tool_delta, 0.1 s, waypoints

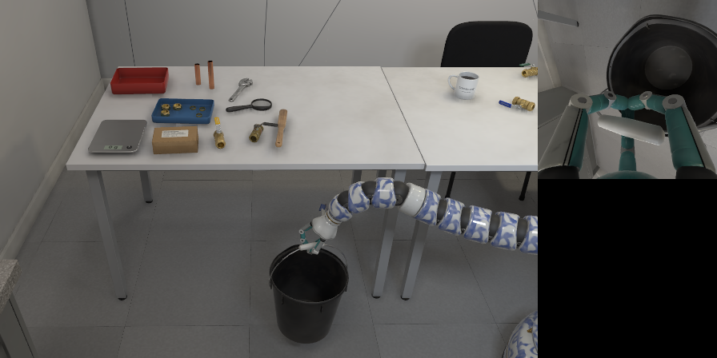R 140 1237 1317, -50 87 5, 77 46 -43, 0, tips 0 -6 133, 5 5 133, -8 5 133. Camera 1709, 0 58 81, 100 -1 0

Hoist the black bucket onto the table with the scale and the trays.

R466487431499500500500t500503498i496497497m503498497
